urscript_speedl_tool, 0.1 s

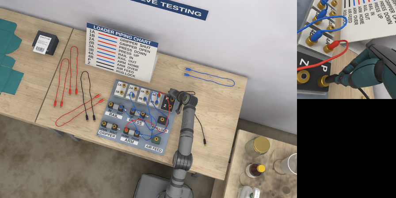R 172 1861 577, 6 100 6, -68 0 73, 0, tips 15 34 106, 14 46 106, 5 37 56. Base. Camera 1957, 2 96 29, 100 -2 0

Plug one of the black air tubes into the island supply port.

speedl(in_tool([-0.001, 0.005, 0.028, 0.00, 0.00, 0.00]), a=5)
rq_move(255)
set_thumb([0.000, 0.000, 0.000])
set_index([0.000, 0.000, 0.000])
set_middle([0.000, 0.000, 0.000])
set_base([0.000, 0.000, 0.00])
